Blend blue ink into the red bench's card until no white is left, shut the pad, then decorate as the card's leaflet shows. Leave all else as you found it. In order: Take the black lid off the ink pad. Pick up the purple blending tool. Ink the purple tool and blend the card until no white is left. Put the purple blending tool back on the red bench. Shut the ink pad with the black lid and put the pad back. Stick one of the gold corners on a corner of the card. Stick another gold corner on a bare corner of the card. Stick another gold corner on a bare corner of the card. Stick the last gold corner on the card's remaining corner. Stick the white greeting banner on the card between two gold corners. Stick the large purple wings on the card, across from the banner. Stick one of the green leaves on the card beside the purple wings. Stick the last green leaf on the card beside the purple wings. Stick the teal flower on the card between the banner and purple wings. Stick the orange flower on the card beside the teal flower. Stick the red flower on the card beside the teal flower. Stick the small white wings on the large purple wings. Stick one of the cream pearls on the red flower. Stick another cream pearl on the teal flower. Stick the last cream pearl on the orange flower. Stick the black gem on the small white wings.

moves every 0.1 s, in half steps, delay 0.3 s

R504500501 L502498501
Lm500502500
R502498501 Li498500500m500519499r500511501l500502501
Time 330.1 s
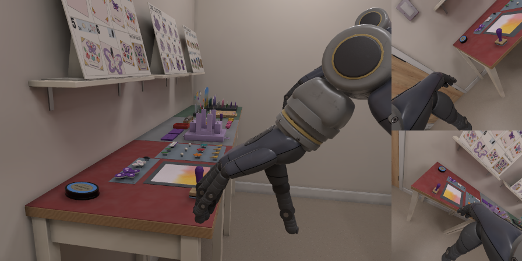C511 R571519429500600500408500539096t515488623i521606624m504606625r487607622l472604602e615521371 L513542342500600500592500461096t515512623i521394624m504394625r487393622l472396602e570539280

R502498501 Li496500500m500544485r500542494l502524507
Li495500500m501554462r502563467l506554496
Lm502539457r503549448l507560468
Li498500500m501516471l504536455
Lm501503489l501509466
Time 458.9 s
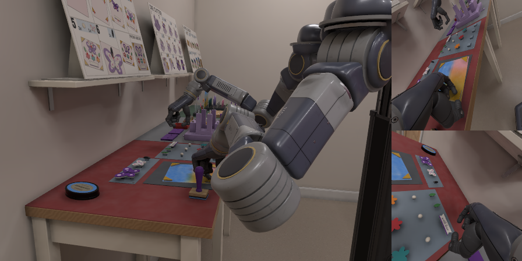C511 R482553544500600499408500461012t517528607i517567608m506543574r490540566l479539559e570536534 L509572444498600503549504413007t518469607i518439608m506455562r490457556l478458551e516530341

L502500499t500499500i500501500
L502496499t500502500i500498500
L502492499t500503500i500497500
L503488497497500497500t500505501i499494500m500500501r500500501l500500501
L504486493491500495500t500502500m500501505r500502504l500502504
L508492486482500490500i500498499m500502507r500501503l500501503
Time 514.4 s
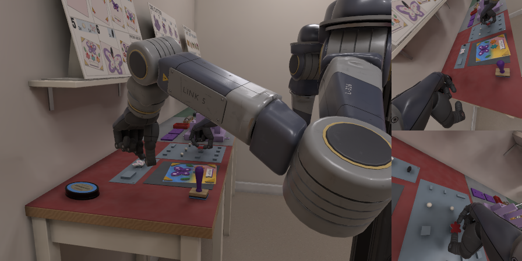C511 R505567518500600501426499567014t518526607i517566608m507544567r490540560l479540555e591560500 L470540393500600500547500411012t518472607i517433608m506457574r490460566l478461559e530517318

R491500372500494500500e446492506
R492502370500494500500m500501498r500501499l500501499e430490502
R492502370498494499500e418486496
R492502370498494499500e409482483
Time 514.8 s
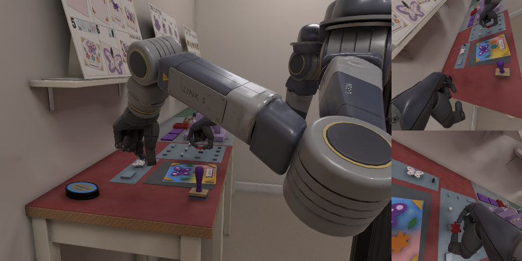C511 R503563496500600501424499565014t518526607i517566608m507544564r490541558l478541552e584558505 L470540393500600500547500411012t518472607i517433608m506457574r490460566l478461559e531517318

R493502381498494499500t499504498r499501499l500500499e413482471
R492502395e440494448
R495506415498496499500e477508430
R500518446e504512451
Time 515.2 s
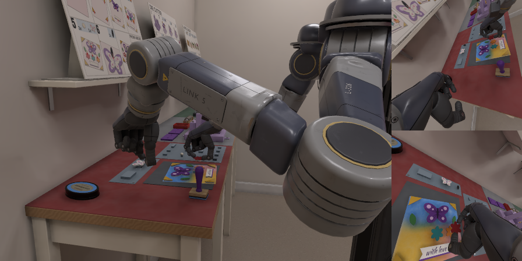C511 R501564468500600501421499562015t517526607i517566608m507545562r490542557l478542552e566555503 L470540393500600500547500411012t518472607i517433608m506457574r490460566l478461559e531517318

R502524473499496502500
R502516492499498502500
hold
hold
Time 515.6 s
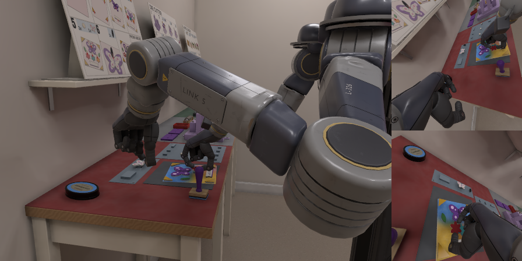C511 R500567452500600501420500560015t517526607i517566608m507545562r489542556l478541551e559555492 L470540393500600500547500411012t518472607i517433608m506457574r490460566l478461559e531517318

hold
R502506501500498500500
R501516502500496500500
R501520502500496500500
R502518501
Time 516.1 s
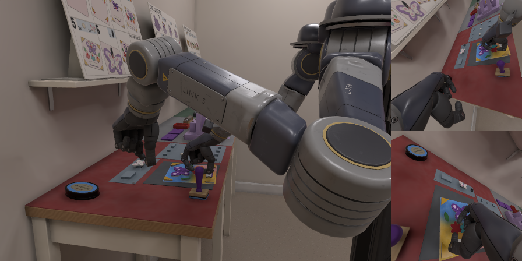C511 R500568452500600501420500560015t517526607i517566608m507545562r489542556l478541551e560556491 L470540393500600500547500411012t518472607i517433608m506457574r490460566l478461559e531517318

R502510501
hold
hold
Rt500502499i501497499
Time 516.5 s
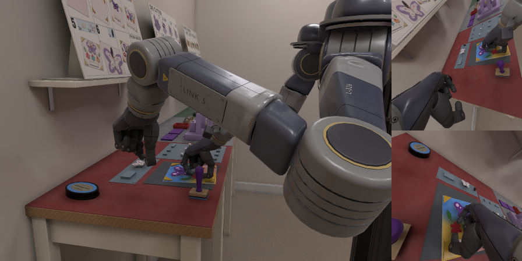C511 R500572452500600501418500558015t517526607i517566608m507545562r489542556l478541551e563557492 L470540393500600500547500412012t518472607i517433608m506457574r490460566l478461559e531517318

R501500502t501500500i500499500
R501498502t500498500i500502500
Rt499497500i499503500
R502494501t499496500i499505500
R502490501t500498500i500504500m500499505r500500503l501499504
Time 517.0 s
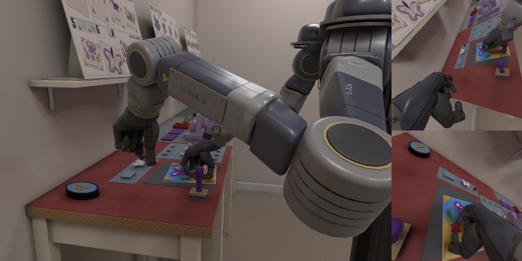C511 R500572452500600501418500558015t517526607i518566609m507545562r489542556l478541551e564557492 L470540393500600500547500411012t518472607i517433608m506457574r490460566l478461559e531517318

R507486498497500497500i500503499m500498507r500499504l500499503
R512486493494500494500i500501499m500499508r501498507l501498506
R521492487491500487500m500500506l500500503
R526498483488500484500m500500504r500501503l500501503
